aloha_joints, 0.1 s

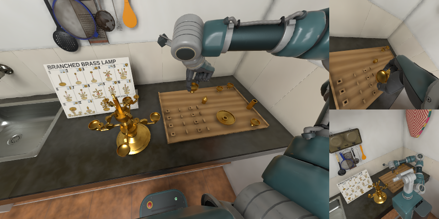R joints 130 47 -113 120 84 -104 119, 472 -200 258, 0 -3 -100, 57 -82 2, 24, tips 15 19 125, 15 72 125, 7 45 62, -10 42 56, -22 42 51. Torso joints 722. Base. Head -10 50. Camera 129 -17 543, 63 -11 -77, -18 -98 0
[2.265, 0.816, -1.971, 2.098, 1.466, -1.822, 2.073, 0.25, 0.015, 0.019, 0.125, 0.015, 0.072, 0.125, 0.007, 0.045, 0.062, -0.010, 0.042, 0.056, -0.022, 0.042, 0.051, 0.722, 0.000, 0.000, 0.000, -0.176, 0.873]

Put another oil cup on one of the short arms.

[2.287, 0.712, -1.872, 2.120, 1.526, -1.774, 1.983, 0.09, 0.015, 0.037, 0.121, 0.017, 0.054, 0.121, 0.007, 0.045, 0.062, -0.010, 0.043, 0.055, -0.021, 0.042, 0.051, 0.723, 0.000, 0.000, 0.000, -0.177, 0.873]
